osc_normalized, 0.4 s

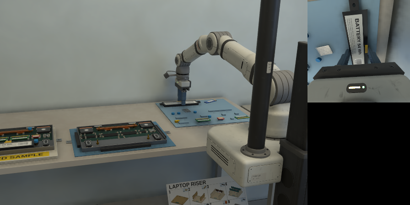R 793 61 845, 0 0 -100, 100 -5 0, 55. Base. Camera -994 756 1430, 91 -28 -30, -28 -96 1

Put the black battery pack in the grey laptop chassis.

[-0.041, 0.032, 0.168, 0.000, 0.000, 0.000, 0.15, 0.000, 0.000, 0.000]
